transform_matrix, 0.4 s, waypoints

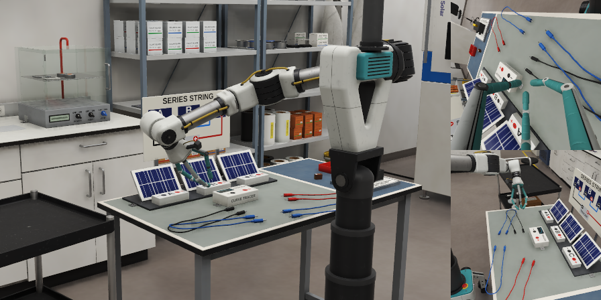R 550 49 124, -5 -69 -72, 13 71 -69, 22, tips 0 -18 199, 15 9 200, -15 9 200. Base. Camera -960 1460 687, 69 -69 -22, -70 -71 1
matrix: -0.990 0.132 -0.049 0.550 0.129 0.710 -0.693 0.049 -0.057 -0.692 -0.719 0.124; gripper: 0.022; thumb: 0.000 -0.018 0.199; index: 0.015 0.009 0.200; middle: -0.015 0.009 0.200
base: 0.000 0.000 0.000

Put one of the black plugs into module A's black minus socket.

matrix: -1.000 -0.002 -0.001 0.539 -0.001 0.707 -0.707 -0.009 0.002 -0.707 -0.707 0.040; thumb: 0.000 -0.018 0.200; index: 0.016 0.009 0.200; middle: -0.016 0.009 0.200
